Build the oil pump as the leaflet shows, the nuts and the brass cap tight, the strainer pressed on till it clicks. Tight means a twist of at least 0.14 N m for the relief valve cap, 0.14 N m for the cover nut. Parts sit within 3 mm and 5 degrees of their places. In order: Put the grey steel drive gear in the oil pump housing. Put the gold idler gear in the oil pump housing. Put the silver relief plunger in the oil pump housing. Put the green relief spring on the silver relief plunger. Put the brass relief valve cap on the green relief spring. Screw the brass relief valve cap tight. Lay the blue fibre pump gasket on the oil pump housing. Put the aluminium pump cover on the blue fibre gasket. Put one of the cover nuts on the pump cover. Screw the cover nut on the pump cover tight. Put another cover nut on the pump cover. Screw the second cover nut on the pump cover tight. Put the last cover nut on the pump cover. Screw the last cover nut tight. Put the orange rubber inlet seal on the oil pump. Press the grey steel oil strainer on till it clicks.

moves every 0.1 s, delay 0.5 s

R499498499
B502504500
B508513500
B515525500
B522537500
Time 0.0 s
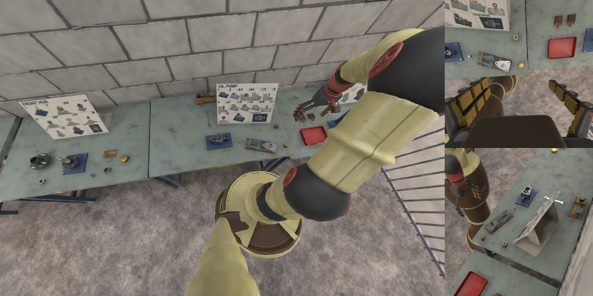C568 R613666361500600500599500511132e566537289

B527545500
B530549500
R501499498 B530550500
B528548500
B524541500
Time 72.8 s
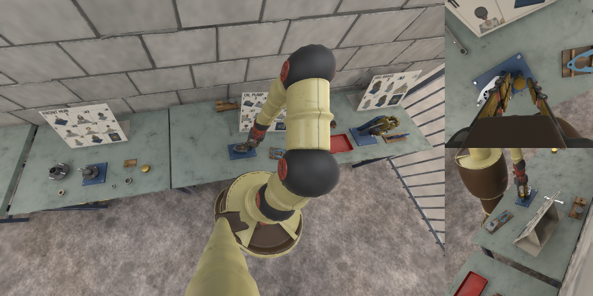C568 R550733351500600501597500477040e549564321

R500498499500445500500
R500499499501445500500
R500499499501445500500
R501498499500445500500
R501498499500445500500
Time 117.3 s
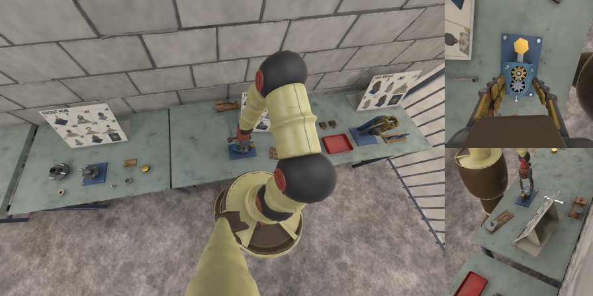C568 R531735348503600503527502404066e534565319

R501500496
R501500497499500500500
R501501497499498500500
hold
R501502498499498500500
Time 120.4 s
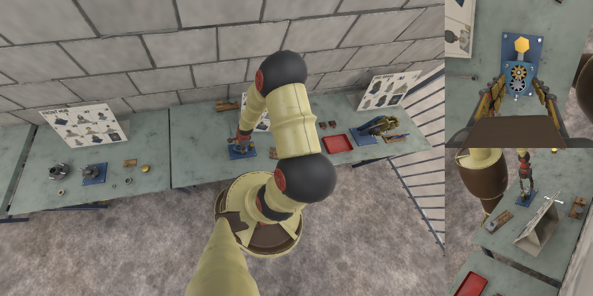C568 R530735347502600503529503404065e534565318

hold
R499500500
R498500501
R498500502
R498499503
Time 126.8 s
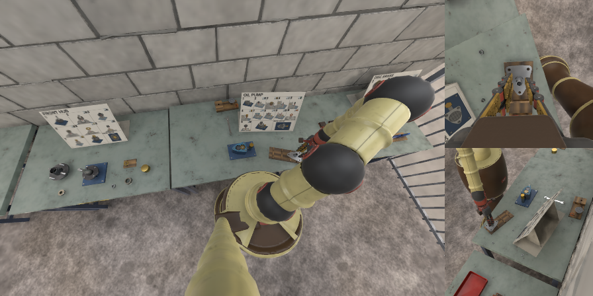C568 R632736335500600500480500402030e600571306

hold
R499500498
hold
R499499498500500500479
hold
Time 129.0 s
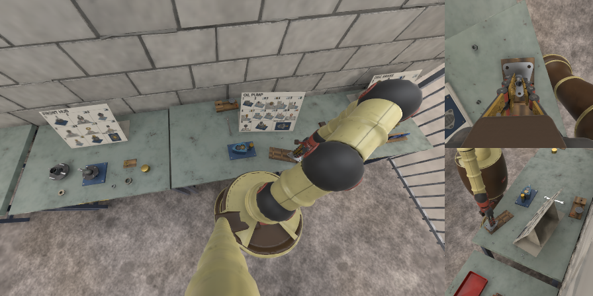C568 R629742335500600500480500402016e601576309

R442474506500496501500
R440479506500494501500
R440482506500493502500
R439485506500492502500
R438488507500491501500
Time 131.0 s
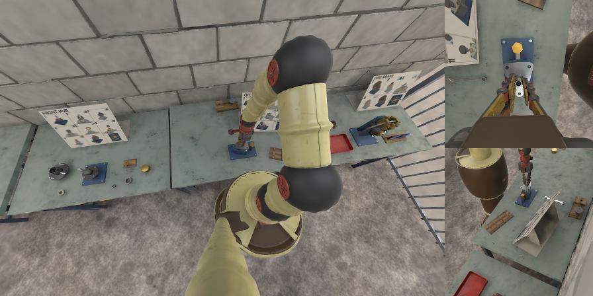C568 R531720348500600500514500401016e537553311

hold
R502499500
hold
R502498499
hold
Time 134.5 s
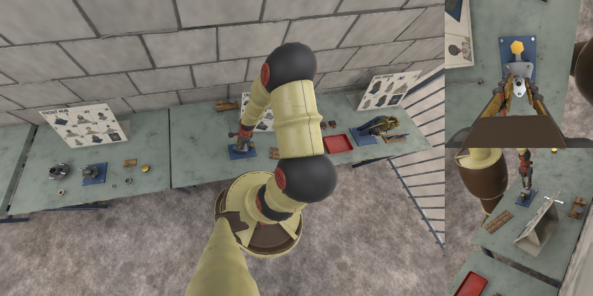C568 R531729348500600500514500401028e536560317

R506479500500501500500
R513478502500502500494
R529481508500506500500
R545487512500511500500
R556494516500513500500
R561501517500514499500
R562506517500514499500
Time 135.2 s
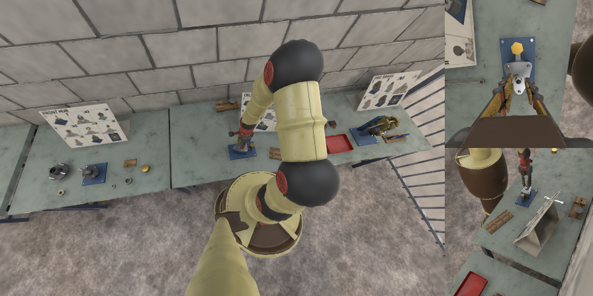C568 R532724348500600500513500401028e537556313

R561509516500513499500
R561512516500512499500
R561515516500511498500
R560518516500510498500
R558520516500509499500
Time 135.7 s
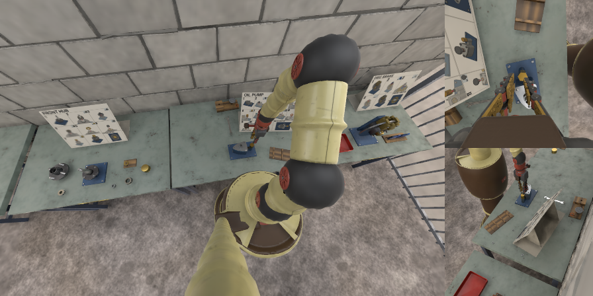C568 R555719355499600501494501400022e551554313

R557523516500508499500
R555526515501507498500
R547528512501505498500
R538526510501504498500
R525520506
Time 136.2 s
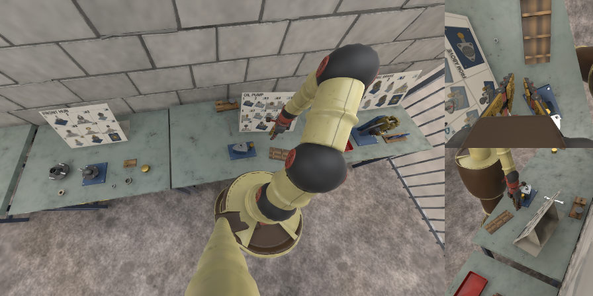C568 R588726364499600500473500404022e571564320

R513514503501501499500
R505506500
R501501500
R499499499500500499500
hold
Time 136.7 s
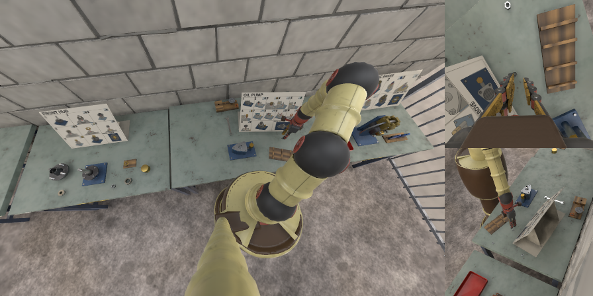C568 R615741371499600500461499408022e588580327

hold
hold
hold
R498498499
R497497498
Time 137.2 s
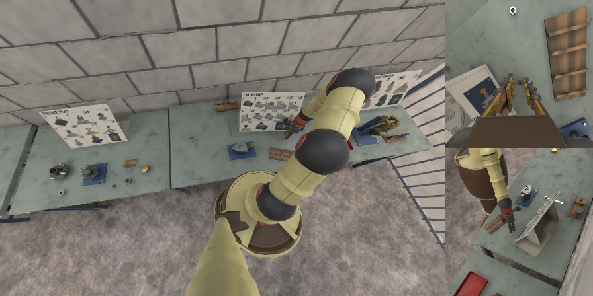C568 R619745372500600500461500408022e591584328

hold
R499498499
hold
hold
R499499499500499500500
R497499499500495500500
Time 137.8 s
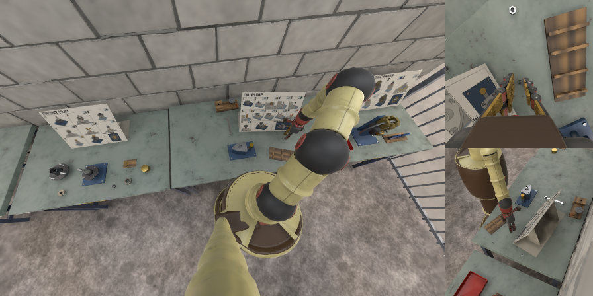C568 R618745372500600500461500408022e590584328

R496500500500491500500
R496502500500490500500
R496503500500490500500
R495503500500489500500
R495502500501489500500
R496502499501489500500
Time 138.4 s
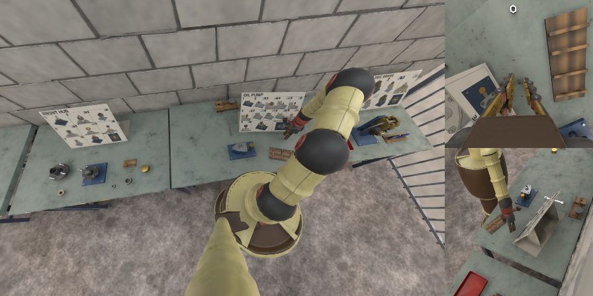C568 R618745372500600500464500407022e590584328

R497502499500490500500
R498503500500490499500
R498504500500490499500
R497504499500492500500
R498504499
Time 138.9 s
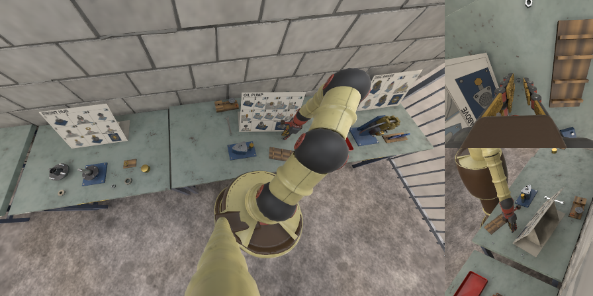C568 R616747373500600500483500401022e590586330

R499503499501499500500
R500501499
R500500499500500500500
R499500499
R499501499
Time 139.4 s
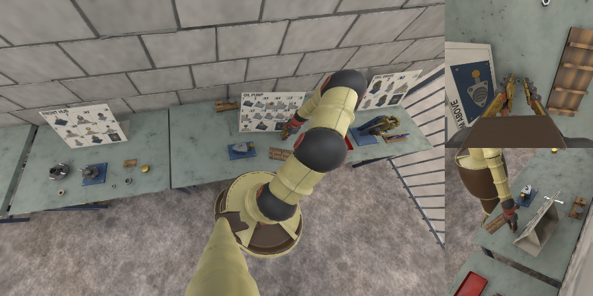C568 R615750373500600500501500400022e590588331

R499498499
hold
hold
hold
hold
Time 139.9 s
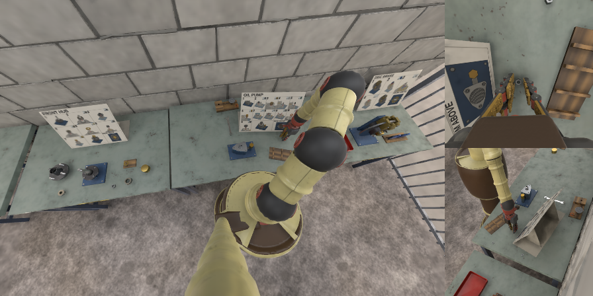C568 R615752373500600500502500400022e590590331

hold
R499498499500500500484
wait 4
R500498499
hold
hold
hold
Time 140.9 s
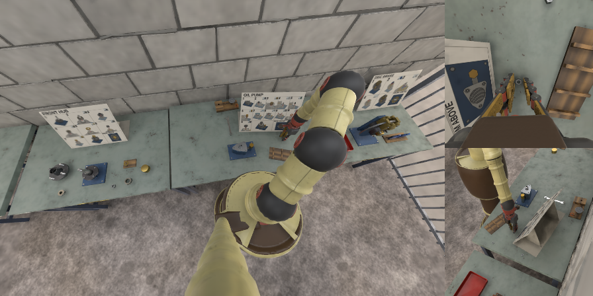C568 R615752373500600500502500400020e590589331

hold
hold
hold
R499492499500498500500
R498484499500495500500
R494475498501485500500
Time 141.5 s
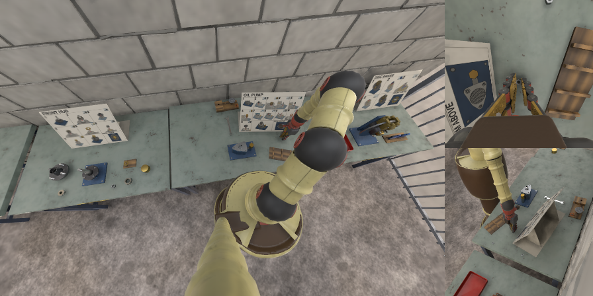C568 R615752373500600500502500400011e590590331

R488470495500472500500
R480466494500460500500
R473465493499451500500
R467469492499447500500
R465473491499446500500
R463478490499446501500
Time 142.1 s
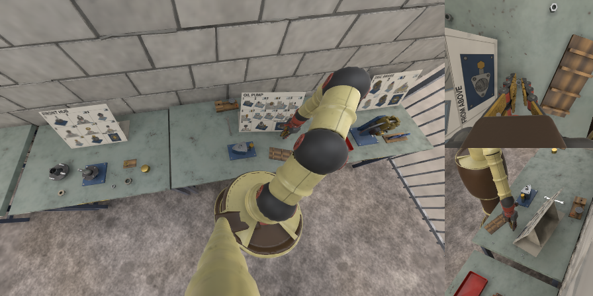C568 R613745372500600501519501402011e588585329

R462480490500446501500
R461483490500446501500
R461485490499446500500
R460487490499446500500
R460489490500445501500
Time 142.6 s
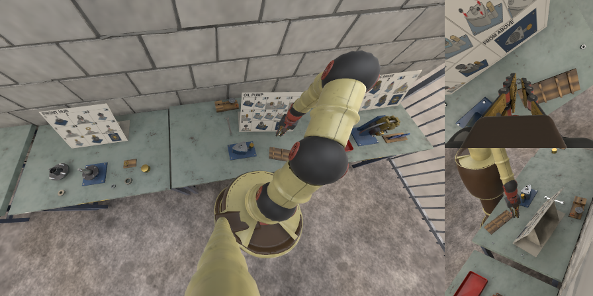C568 R598728369501600501590499457011e577569323

R461491490500445501500
R463492490500446501500
R463494490499446501500
R463496490499446500500
R464498490500446500500
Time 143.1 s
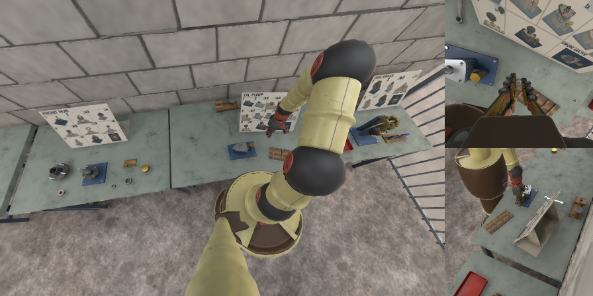C568 R577721365501600500584499555011e564559318

R466499491500446501500
R468502491500446501500
R470504493500446501500
R474507493499447501500
R479510494499450501500
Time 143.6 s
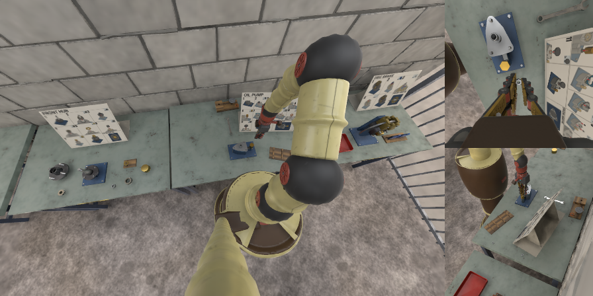C568 R557718360501600500497500600011e552555314

R487513496500461501500
R494514497500473501500
R499513498500486501500
R501512499
R502507499
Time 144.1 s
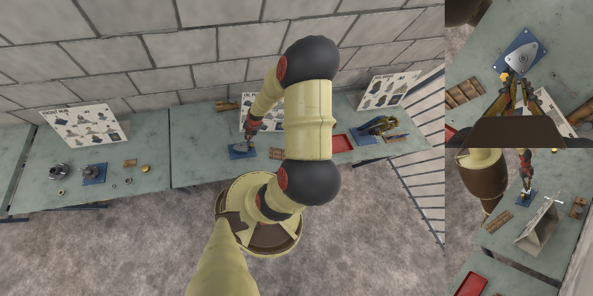C568 R541721357501600500414501550011e543555315

R501501499501500500500
hold
R501499498
hold
R501501500
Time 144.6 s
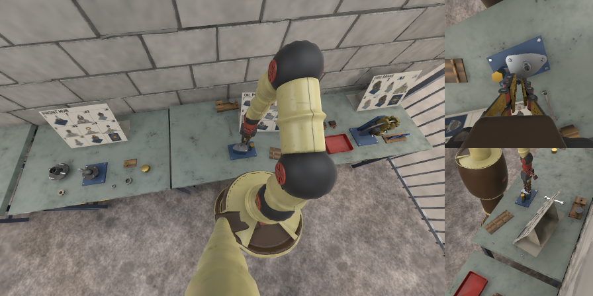C568 R538729356500600500402500518011e540561319

R501502500
R500502499
R500502499500503500500
R501501499500518500500
R501501499500533500500
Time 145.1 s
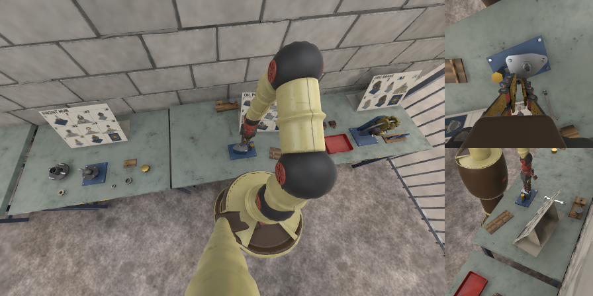C568 R538729356500600501402500518011e540561320

R501501499500541500500
R501500498500543500500
R501500498500543501500
R501500498500543501500
R501500499500543500500
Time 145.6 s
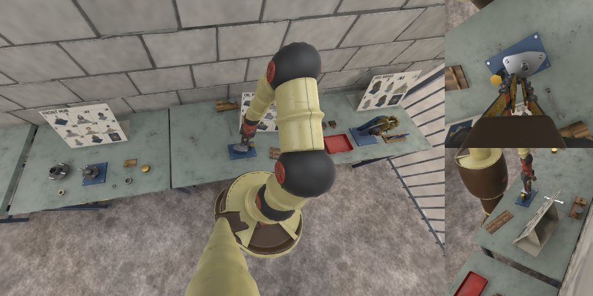C568 R538730356500600500407500536011e540562321

R501500499500543500500
R501500498500543500500
R501500498500543500500
R501500498500542500500
R501500498500542500500
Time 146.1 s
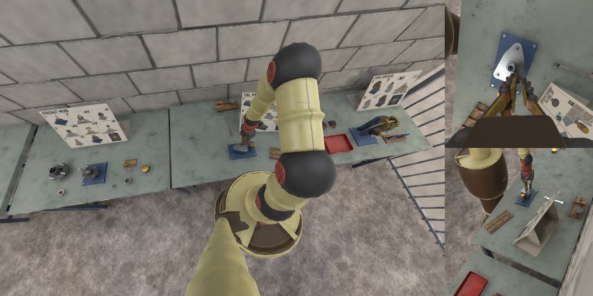C568 R538730356500600500460500591011e540562321

R501500499500543500500
R501500499500543501500
R501500498500543501500
R502500498500543500500
R501500498500543500500
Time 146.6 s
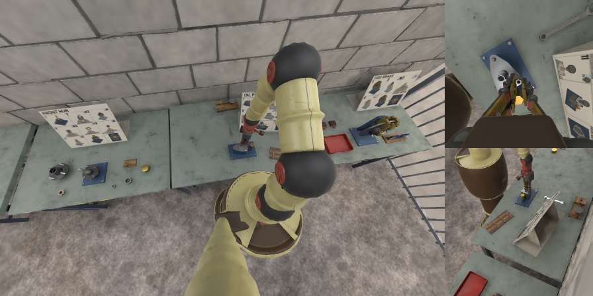C568 R538730356500600501537499593011e540562321

R501500498500543500500
R501500498500543500500
R501499499500543501500
R501499499500543501500
R501500499500542500500
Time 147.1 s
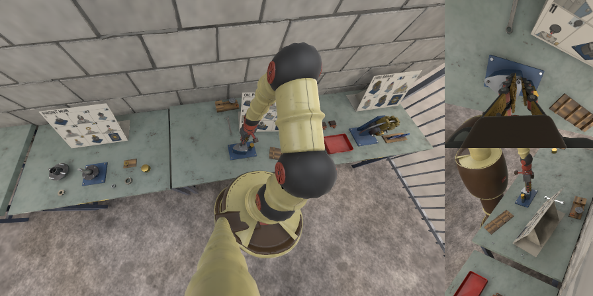C568 R538730356500600501592499539011e540562320

R501500499500542500500
R500500498500542500500
R500499498500542500500
R501499498500542500500
R501500499500542500500
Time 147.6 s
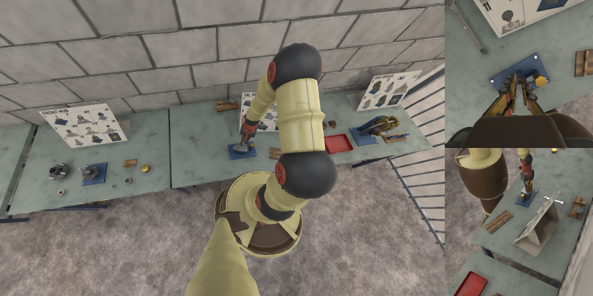C568 R538730356500600500592500461011e540562320

R501500499501542500500
R501499498501542500500
R501499498500542501500
R500500499500542501500
R500500499500542500500
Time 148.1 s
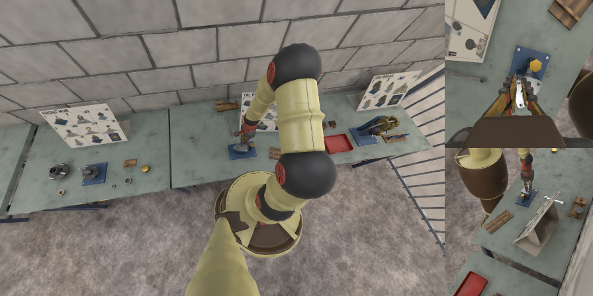C568 R538730356500600500536500407011e540562320

R501499499500542500500
R501499499500543500500
R501500499500542500500
R500500499500542500500
R500500498500531500500
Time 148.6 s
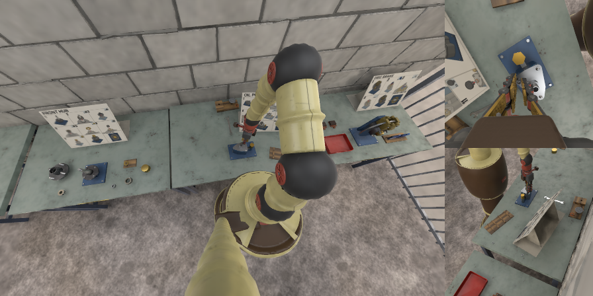C568 R538730356500600500459500409011e540563320

R501500498500514500500
hold
hold
R501497499
R501496499500496500500
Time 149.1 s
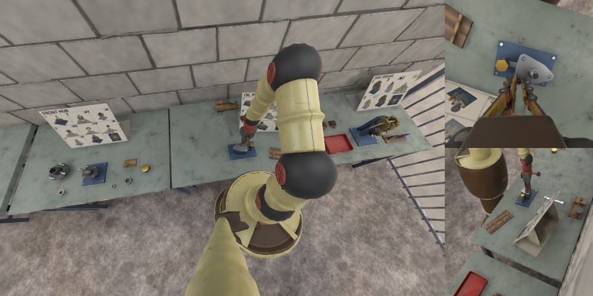C568 R538730356500600500407500464011e540563320

R501496499500476500500
R501497499500456500500
R501498499500447500500
R500499499500445500500
R500499499500445500500
R501498499500445500500
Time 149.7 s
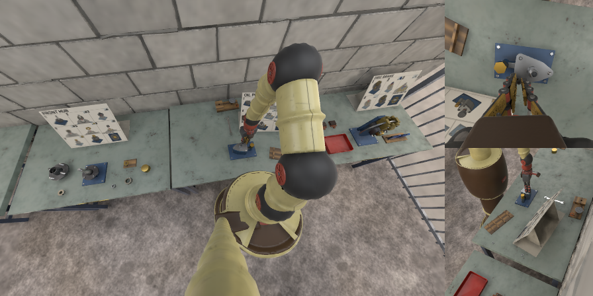C568 R538729356500600500405500468011e540562320

R501498499500445501500
R501499500500446501500
R501499500500446500500
R501498500500445500500
R501498499500445500500
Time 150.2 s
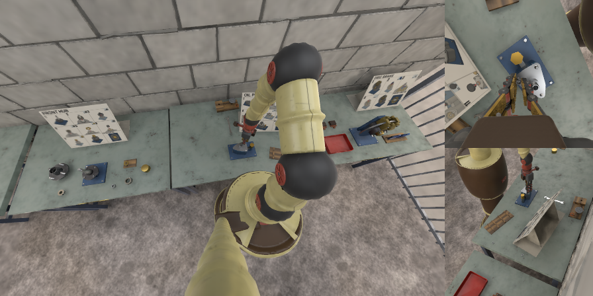C568 R538729356501600500470500405011e540562320

R501499499500445500500
R501499499500445500500
R501498499500445500500
R501498499500445500500
R501499499500445500500
